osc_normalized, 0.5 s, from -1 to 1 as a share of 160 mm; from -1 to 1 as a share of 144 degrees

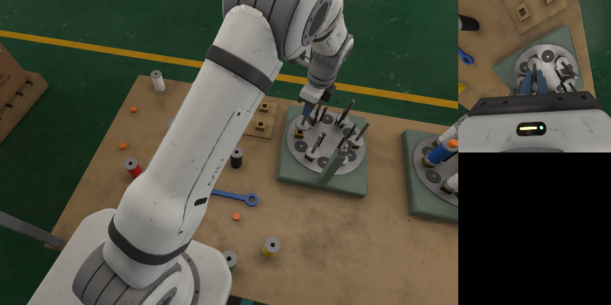R 634 -176 973, 0 1 -100, 97 -25 0, 9. Base. Camera 71 -148 1605, 47 19 -86, 36 -93 -1

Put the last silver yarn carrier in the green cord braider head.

[0.001, -0.004, -0.026, 0.000, 0.000, 0.000, 1.00, 0.000, 0.000, 0.000]
